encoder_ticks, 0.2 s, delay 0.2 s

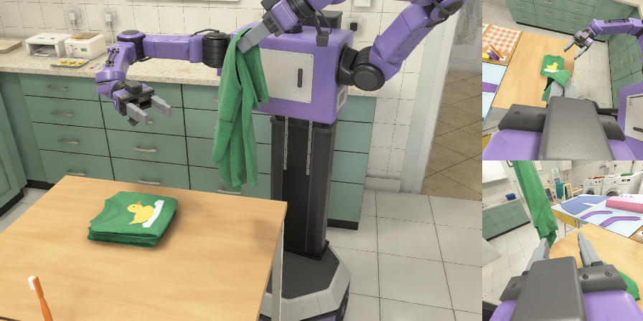R joints 95 81 83 114 1 -43 -72, 511 -173 1068, 34 93 -14, 94 -34 0, 57. L joints 160 36 43 91 17 -68 -32, 498 65 1263, 19 -77 -61, -97 -24 -1, 7. Torso joints 691. Base. Camera 1318 470 1504, -78 -40 -49, -45 90 -2
3132,2966,2990,3349,2055,1562,1230,57,3865,2453,2540,3084,2243,1273,1679,7,691,0,0,2048

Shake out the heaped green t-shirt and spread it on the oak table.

3132,2966,2990,3349,2055,1562,1230,57,3827,2346,2564,2948,2275,1037,1725,0,691,0,0,2048
